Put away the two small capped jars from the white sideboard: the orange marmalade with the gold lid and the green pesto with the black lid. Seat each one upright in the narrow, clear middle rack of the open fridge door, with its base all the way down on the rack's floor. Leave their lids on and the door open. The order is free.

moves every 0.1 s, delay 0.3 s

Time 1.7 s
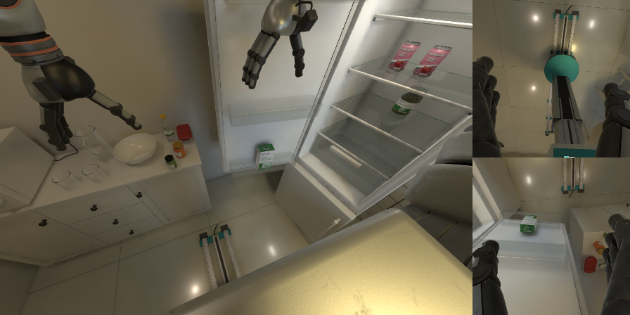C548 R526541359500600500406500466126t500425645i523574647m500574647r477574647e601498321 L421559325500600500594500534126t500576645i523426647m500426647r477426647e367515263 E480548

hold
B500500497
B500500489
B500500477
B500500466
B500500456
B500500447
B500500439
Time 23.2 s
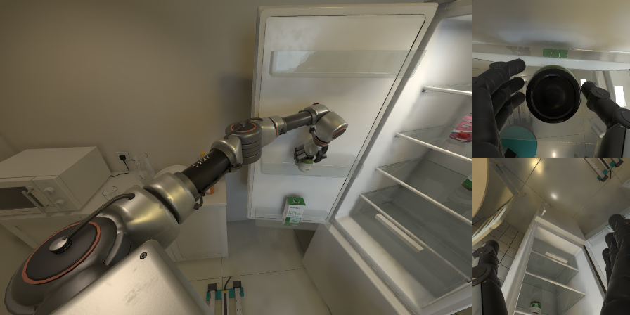C533 R624546270500600500424500565126t500425645i523574647m500574647r477574647e627503185 L585605407501590544600503492070t500547645i523460647m500459647r477459647e507553352 E540533

L498471486516500497500
L497466480515500498500
L496464475511500499500
L483470478507500499500
L466479484504500500500
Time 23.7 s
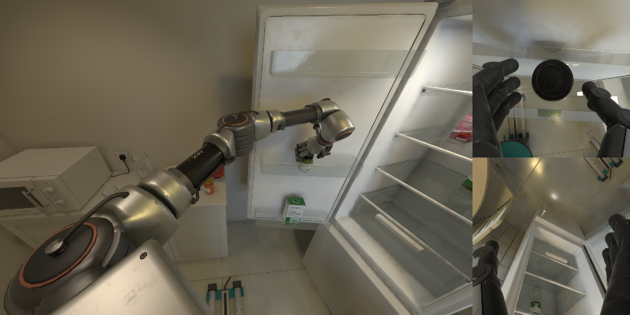C533 R624546270500600500424500565126t500425645i523574647m500574647r477574647e627503185 L585594401504579561600501492075t500548645i523454647m500454647r477454647e499545356 E540533

L453490495
L447499504
L445503507
L446504507
L447504507
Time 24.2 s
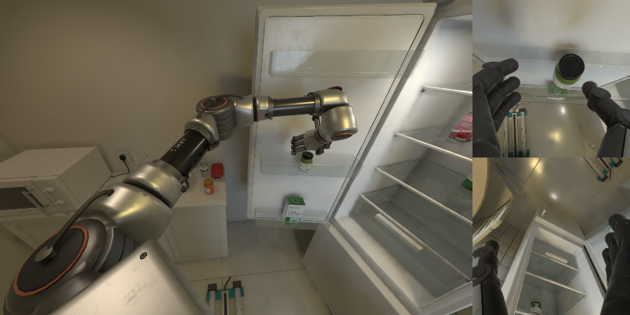C533 R624546270500600500424500565126t500425645i523574647m500574647r477574647e627503186 L569582394506572570600500491076t500548645i523454647m500454647r477454647e479538363 E540533

L447504506
L447504506
L446504507
L446505508
L447506507498499500500
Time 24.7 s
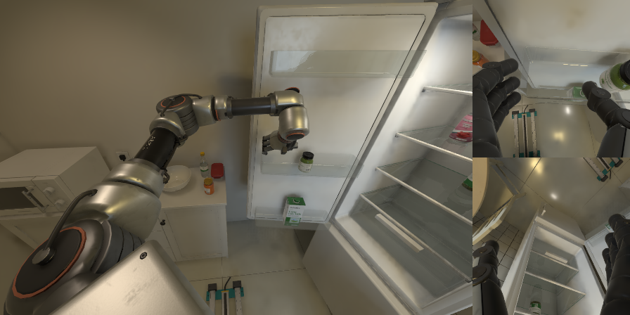C533 R624546270500600500424500565126t500425645i523574647m500574647r477574647e627503185 L539584397506572569600500491076t500548645i523454647m500454647r477454647e450540367 E540533

L448506507497499501500
L448507508497499501500
L449510510
L450514513498500500500t500502500i500499500m500498500r500499500
L452519515497500500500t500507500i500494500m500493500r500494500
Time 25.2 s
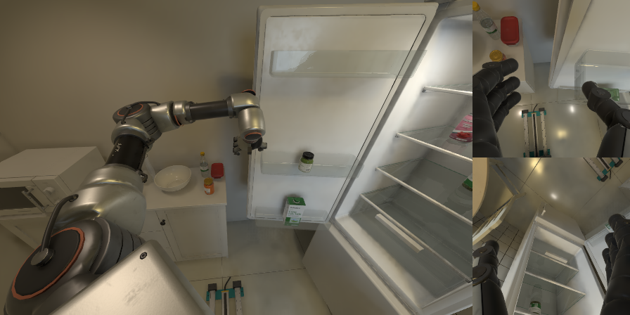C533 R624546270500600500424500565126t500425645i523574647m500574647r477574647e627503185 L510587401505574567600500492076t500548645i523454647m500454647r477454647e421546362 E540533

L455522517497500501500m500494500
L459525520498500501500t500505500r500495500
L462529521498500500500
L465533523498499500500
L468535525498499500500
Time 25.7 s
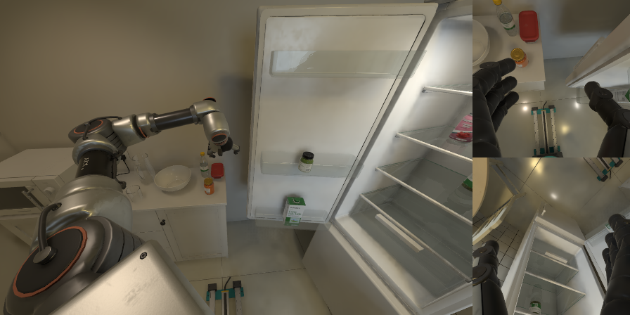C533 R624546270500600500424500565126t500425645i523574647m500574647r477574647e627503185 L484597410505577564600500492086t500553645i523449647m500449647r477449647e399555351 E540533

L472537526498500500500
L476539527498500500500
L479541527
L481541527499500500500
L482541527498500500500e511502509
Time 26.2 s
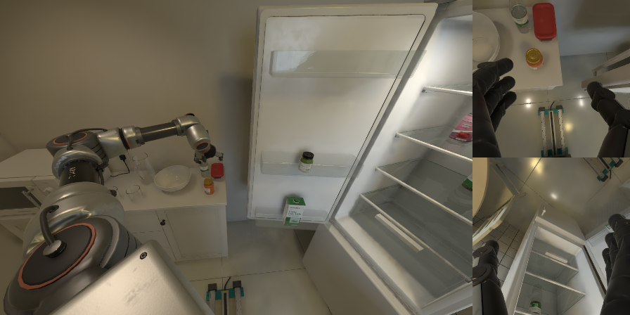C533 R624546270500600500424500565126t500425645i523574647m500574647r477574647e627503185 L466616424504579561600500493088t500554645i523448647m500448647r477448647e393559346 E540533

L483542527498500500500e514503512
L484543527498500500500e518505515
L486544526
L490542524499500500500
L492541521498500500500
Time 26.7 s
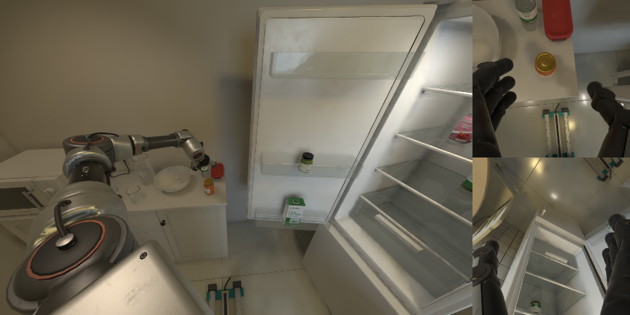C533 R624547270500600500424500565126t500425645i523574647m500574647r477574647e627504185 L455640439504582557600501493088t500554645i523448647m500448647r477448647e399562352 E540533

L496535518
L499529513
L500521509500500500500
L501514506
L502507503
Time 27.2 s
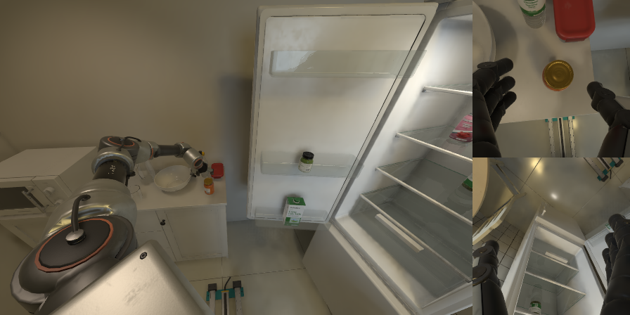C533 R624546270500600500424500565126t500425645i523574647m500574647r477574647e627503185 L450661450503583555600501493088t500554645i523448647m500448647r477448647e412569358 E540533

hold
L501500500500500499500
hold
hold
hold
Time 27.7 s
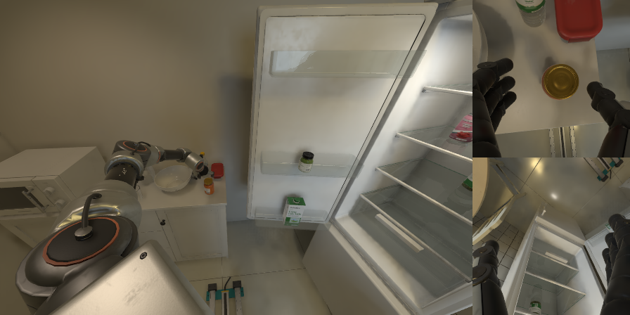C533 R624546270500600500424500565126t500425645i523574647m500574647r477574647e627503185 L450666453503584555600501493088t500554645i523448647m500448647r477448647e414572359 E540533

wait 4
L504505503
L508511506499500500500
L510519507
L509526507
L505530504
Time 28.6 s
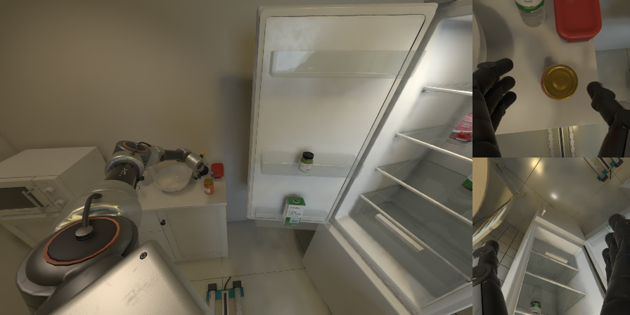C533 R624546270500600500424500565126t500425645i523574647m500574647r477574647e627503186 L452667454504584555600500493088t500554645i523448647m500448647r477448647e418574361 E540533

L501530501
L499527500
L499524499
L500518500
L500512500
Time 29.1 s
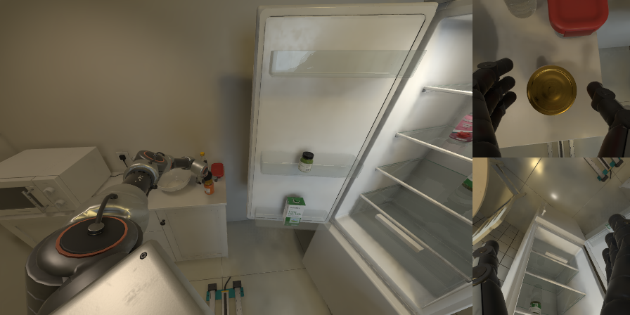C533 R624546270500600500424500565126t500425645i523574647m500574647r477574647e627503185 L454682456504584554600500493088t500554645i523448647m500448647r477448647e427587361 E540533

L499506500
hold
hold
hold
Lt500494500i500502500m500502500r500502500
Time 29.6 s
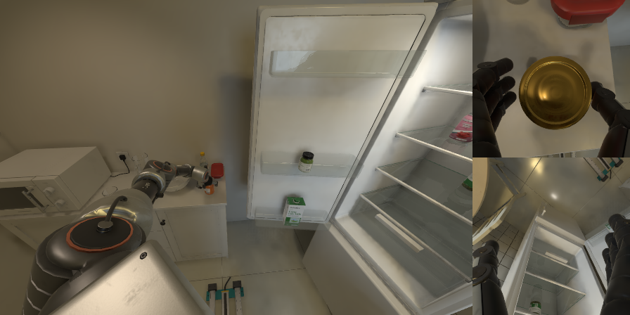C533 R624546270500600500424500565126t500425645i523574647m500574647r477574647e627503185 L454689455504584554600500493088t500554645i523448647m500448647r477448647e430592360 E540533

Lt500491500i500505500m500505500r500504500
Lt500493500r500504500
Lt500498500i500505500m500505500r500505500
Li500505500m500505500r500505500
Lt500499500i500505500m500505500r500505500
Li500505500m500505500r500505500
